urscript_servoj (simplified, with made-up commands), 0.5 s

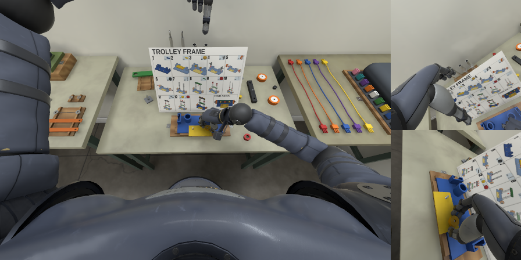R joints 31 39 -58 121 38 -65 14, 415 -60 44, 0 -1 -100, 62 78 -1, 26, tips 15 26 124, 24 68 125, 6 67 124, -10 41 58, -22 40 53. L joints 108 12 -77 87 71 -97 72, 556 -27 424, 0 0 -100, -100 0 0, 96, tips 15 12 123, 21 -106 124, 4 -106 125, -13 -107 122, -28 -104 102. Torso joints 641. Base. Head 0 63. Camera 113 -1 612, 45 0 -89, 0 -100 0
right: servoj([0.5349, 0.6813, -1.0080, 2.1049, 0.6711, -1.1290, 0.2387])
right: rq_move(185)
right: set_thumb([0.015, 0.026, 0.124])
right: set_index([0.024, 0.068, 0.125])
right: set_middle([0.006, 0.067, 0.124])
right: set_ring([-0.010, 0.041, 0.058])
right: set_little([-0.022, 0.040, 0.053])
left: servoj([1.8823, 0.2135, -1.3519, 1.5236, 1.2354, -1.6930, 1.2533])
left: rq_move(0)
left: set_thumb([0.015, 0.012, 0.123])
left: set_index([0.021, -0.106, 0.124])
left: set_middle([0.004, -0.106, 0.125])
left: set_ring([-0.013, -0.107, 0.122])
left: set_little([-0.028, -0.104, 0.102])
set_torso([0.641])
set_base([0.000, 0.000, 0.0000])
set_head([-0.0015, 1.1003])

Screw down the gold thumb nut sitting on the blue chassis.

right: servoj([0.8400, 0.6199, -1.1636, 1.7431, 1.5293, -1.2398, -1.0196])
right: rq_move(175)
right: set_thumb([0.015, 0.024, 0.125])
right: set_index([0.024, 0.069, 0.126])
right: set_middle([0.006, 0.069, 0.125])
right: set_ring([-0.010, 0.041, 0.064])
right: set_little([-0.021, 0.039, 0.059])
left: servoj([1.8820, 0.2144, -1.3516, 1.5238, 1.2357, -1.6930, 1.2529])
set_base([0.000, 0.000, 0.0001])
